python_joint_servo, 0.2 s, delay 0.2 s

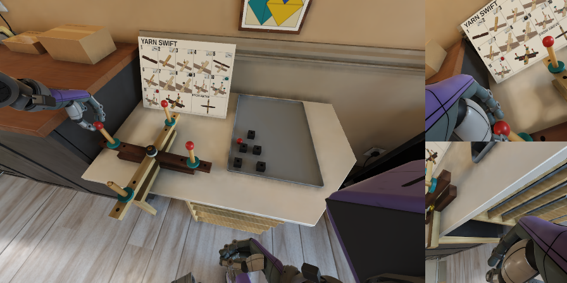R joints -32 37 -18 133 -144 4 -99, 171 -53 12, 23 96 -15, 70 -27 -66, 4, tips 15 37 125, 21 56 125, 4 56 125, -12 57 122. L joints 123 57 -94 99 73 -53 27, 601 211 176, 0 0 -100, -93 37 0, 23, tips 15 -28 124, 23 -65 125, 6 -66 125, -10 -40 64. Torso joints 327. Base. Head -18 53. Camera 184 -24 500, 58 -19 -79, -32 -95 0
right.servo_j([-0.558, 0.641, -0.317, 2.313, -2.521, 0.078, -1.726])
right.gripper.move(0.004)
right.move_thumb(0.015, 0.037, 0.125)
right.move_index(0.021, 0.056, 0.125)
right.move_middle(0.004, 0.056, 0.125)
right.move_ring(-0.012, 0.057, 0.122)
left.servo_j([2.148, 0.988, -1.635, 1.737, 1.278, -0.918, 0.479])
left.gripper.move(0.023)
left.move_thumb(0.015, -0.028, 0.124)
left.move_index(0.023, -0.065, 0.125)
left.move_middle(0.006, -0.066, 0.125)
left.move_ring(-0.010, -0.040, 0.064)
torso.move(0.327)
base.move(0.000, 0.000, 0.000)
head.move(-0.322, 0.917)

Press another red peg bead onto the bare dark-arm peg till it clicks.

right.move_thumb(0.016, 0.038, 0.124)
right.move_middle(0.004, 0.057, 0.125)
left.servo_j([2.163, 0.994, -1.623, 1.742, 1.295, -0.939, 0.469])
left.gripper.move(0.013)
left.move_thumb(0.015, -0.034, 0.124)
left.move_index(0.023, -0.061, 0.125)
left.move_middle(0.006, -0.061, 0.125)
left.move_ring(-0.010, -0.040, 0.066)
